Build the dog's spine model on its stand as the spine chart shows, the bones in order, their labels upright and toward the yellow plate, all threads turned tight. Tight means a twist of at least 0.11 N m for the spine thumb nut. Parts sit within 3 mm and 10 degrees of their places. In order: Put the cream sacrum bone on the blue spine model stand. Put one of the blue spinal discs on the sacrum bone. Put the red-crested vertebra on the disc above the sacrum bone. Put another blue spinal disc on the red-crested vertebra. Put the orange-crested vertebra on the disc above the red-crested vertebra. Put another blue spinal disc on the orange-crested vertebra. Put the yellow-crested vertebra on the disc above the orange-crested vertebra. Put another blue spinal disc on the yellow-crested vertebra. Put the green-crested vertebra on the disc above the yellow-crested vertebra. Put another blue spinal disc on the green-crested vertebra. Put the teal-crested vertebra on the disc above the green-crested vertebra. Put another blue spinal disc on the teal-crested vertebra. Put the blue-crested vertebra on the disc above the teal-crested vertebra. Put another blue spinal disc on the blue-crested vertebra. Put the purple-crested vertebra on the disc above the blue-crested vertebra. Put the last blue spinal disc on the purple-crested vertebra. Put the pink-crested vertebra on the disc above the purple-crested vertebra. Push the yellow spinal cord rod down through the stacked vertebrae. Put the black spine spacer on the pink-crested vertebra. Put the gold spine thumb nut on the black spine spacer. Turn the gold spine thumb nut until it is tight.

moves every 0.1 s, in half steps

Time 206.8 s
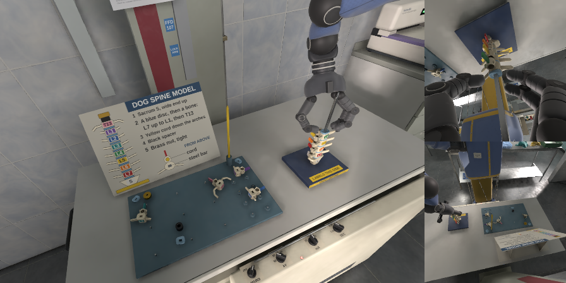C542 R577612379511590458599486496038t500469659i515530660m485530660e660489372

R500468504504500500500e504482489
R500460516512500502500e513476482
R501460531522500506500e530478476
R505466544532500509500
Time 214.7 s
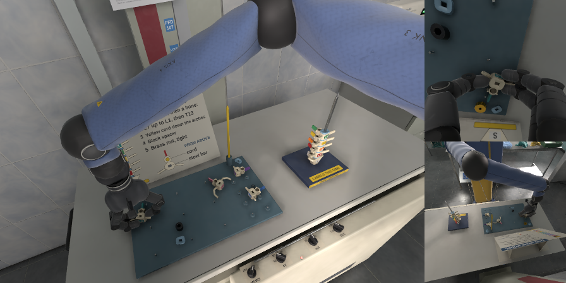C542 R430650331500600500410500457020t500478658i515520659m485522660e528524361

R499468497t500502499i500499500
R499466497
R501468498t500503499i500499500
R501474498
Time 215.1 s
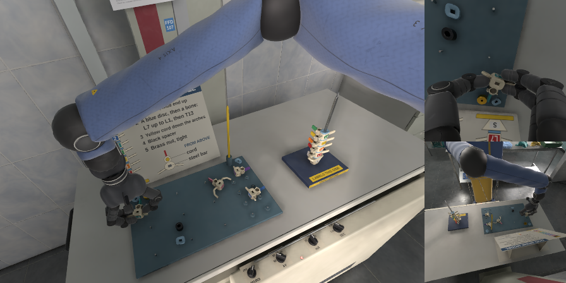C542 R430643331500600500410500457020t500478658i515520659m485522660e529520361

R501484498m500496498
Ri500499500
hold
hold
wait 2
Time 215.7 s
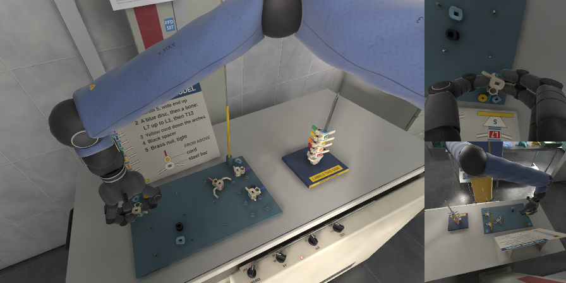C542 R430642331500600500410500457019t500479658i515519659m485522660e529519361

R499498497
hold
R499498497
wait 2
R509480500e506486501
R523460504e518470505
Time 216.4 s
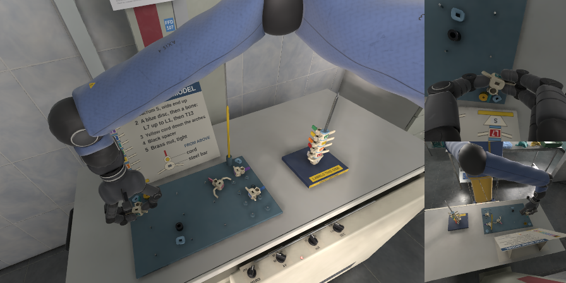C542 R431639331500600500410500457019t500479658i515519659m485522660e529518361

R544446511m500495498
R562442517
R576440525498498499500e568444527
R582440526t500503499i500499500e572422516
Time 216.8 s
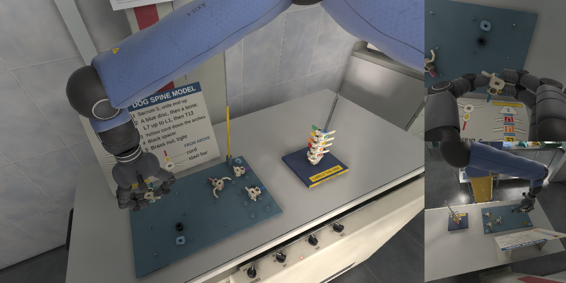C542 R445628336499600500410500456019t500479658i515519659m485521660e541508366

R583442524499498497500t500504499e577432519
R583444524499498497500i500498500m500494498e580454525
R582442526e584464527
R584444527498498499500e588462523
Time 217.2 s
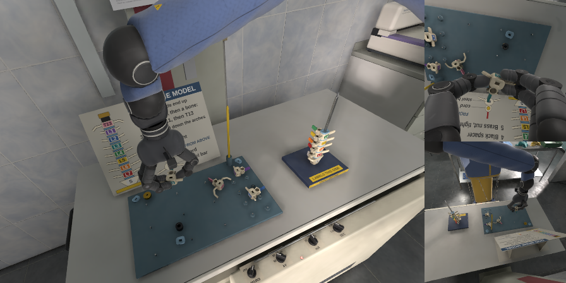C542 R463616341499600500411500455018t500479658i515518659m485521660e559495371

R585444525499496497500
R583444524
R583444524499498497500
R586444526499496497500e595468511
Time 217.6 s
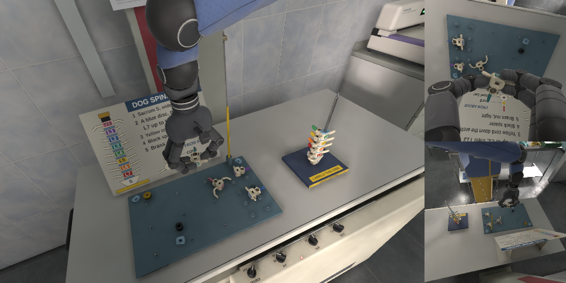C542 R481604347500600500412500453018t500479658i515518659m485521660e579488375

R585446525e594466505
R584446527499496497500e595470503
R585446528499496497500e597474503
R585446528499496497500e598478498
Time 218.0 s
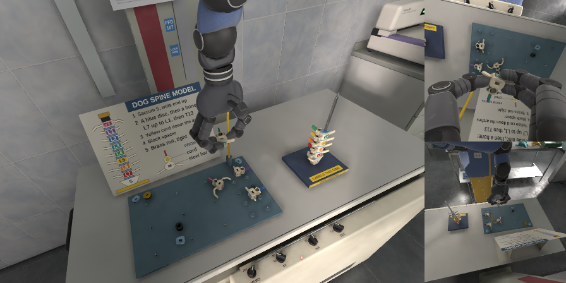C542 R499593353500600500413500450018t500479658i515518659m485521660e601481375

R585450525499496497500e597480495
R586450526501494498500e599482492
R587452529501494498500e598486489
R589456530499494497500e597490487
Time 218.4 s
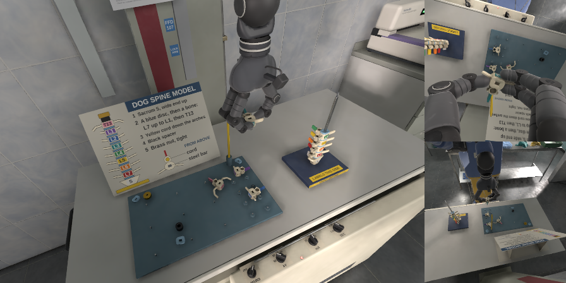C542 R518584359499600500415500447018t500479658i515518659m485521660e622476373

R589458530499494497500e597492484
R590460528499494497500e598496482
R590464528499494497500e596502481
R593468530499494497500e594500476
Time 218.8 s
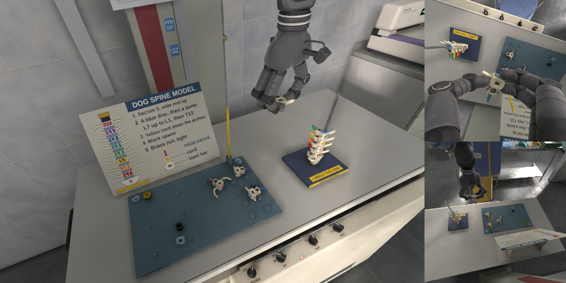C542 R537576366499600500418499443018t500479658i515518659m485521660e643475369

R592472532501492498500e592482460
R591476531501492498500e588480456
R592480529501492498500e583478451
R591488531499492497500e579488455
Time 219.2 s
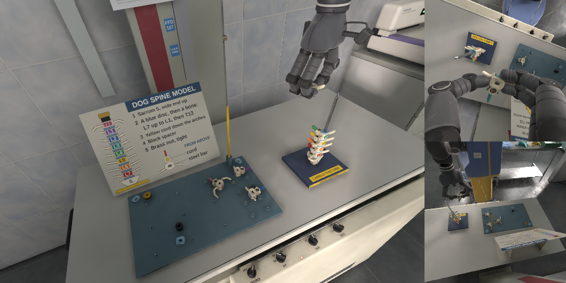C542 R557572373499600500421500438018t500479658i515518659m485521660e663472359

R589496530501492498500e574486450
R587502529501492498500e570498457
R574504524501494498500e559512474
R555510517501494498500m500493497
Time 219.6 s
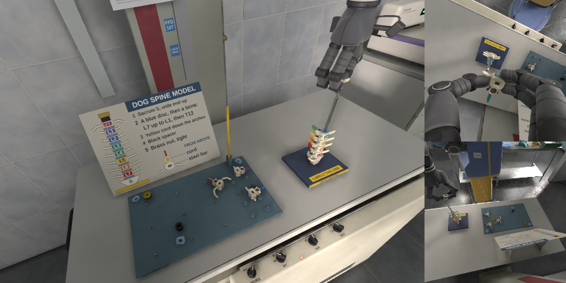C542 R575573379499600500425499434018t500479658i515518659m485521660e678471350

R535512511
R520510505m500494497
R507504499t500503499i500501500
hold
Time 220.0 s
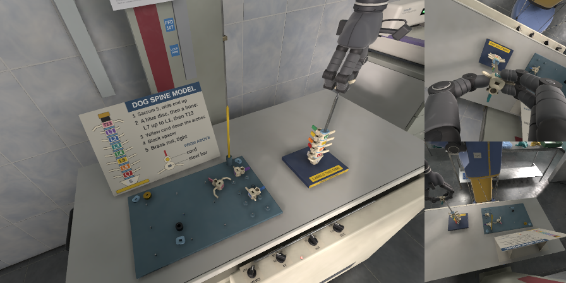C542 R579575381500600500425500433018t500479658i515518659m485521660e683474350

hold
Ri500499500
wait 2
R498496499
hold
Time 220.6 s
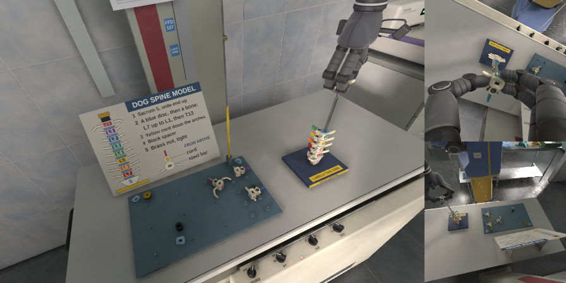C542 R579575381500600500425500433018t500479658i515518660m485521660e683474350

R498496496
hold
hold
R499506497500498500500
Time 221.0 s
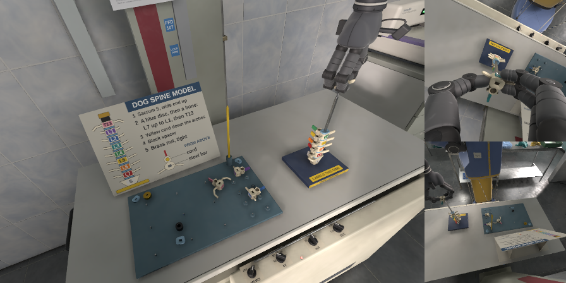C542 R579575381500600500426500433018t500479658i515518660m485521660e682474350

R498512496500496500500
R498516496
R499514497
R499512497
